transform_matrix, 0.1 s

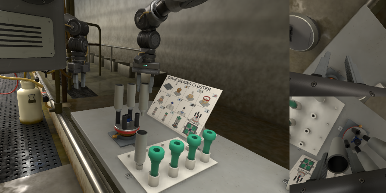R 545 -118 262, -1 0 -100, -37 93 0, 41. L 500 260 214, 0 0 -100, 99 11 0, 35. Base. Camera -111 -530 460, 81 51 -29, 55 -83 7
right matrix: -0.931 -0.365 -0.009 0.545 -0.365 0.931 0.001 -0.118 0.008 0.004 -1.000 0.262; gripper: 0.041
left matrix: -0.109 0.994 0.000 0.500 0.994 0.109 0.001 0.260 0.001 0.000 -1.000 0.214; gripper: 0.035
base: 0.000 0.000 0.000

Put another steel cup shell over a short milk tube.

right matrix: -0.931 -0.366 -0.004 0.566 -0.366 0.931 0.002 -0.080 0.003 0.003 -1.000 0.265; gripper: 0.031
left matrix: -0.109 0.994 -0.001 0.500 0.994 0.109 0.000 0.261 0.001 -0.001 -1.000 0.214
